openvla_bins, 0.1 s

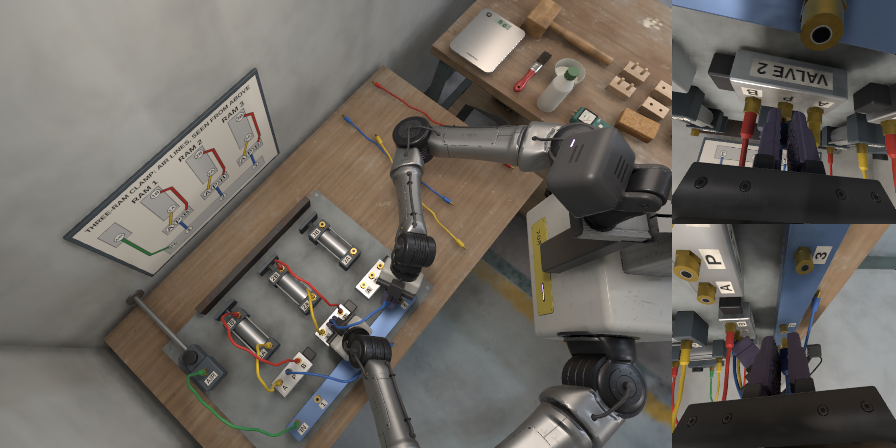R 134 187 1037, -25 74 62, 90 42 -14, 11. L 0 261 1064, -43 -12 90, -67 71 -22, 11. Base. Camera 1170, 0 -31 -95

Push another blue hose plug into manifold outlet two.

128 128 128 128 128 128 1 128 129 131 128 128 128 0 128 128 128
